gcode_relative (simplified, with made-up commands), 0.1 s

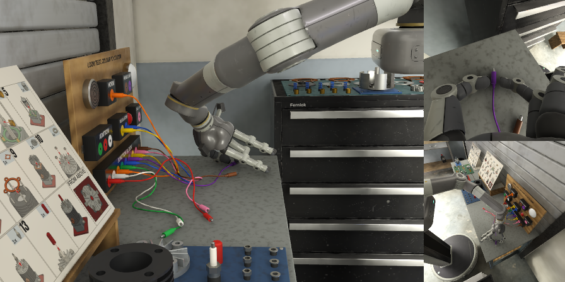R 523 -183 13, -33 -57 -75, -92 37 12, 16, tips 0 -21 158, 30 122 159, 0 19 160, -30 125 157. Base. Camera 275 1131 411, 22 -94 -24, -97 -22 -3

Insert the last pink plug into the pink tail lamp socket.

G91 G1 X-0.1 Y-0.1 Z5.5 A0.3 B0.5 C0.4 S16.6
M100 (index) 0.0 0.9 -1.0
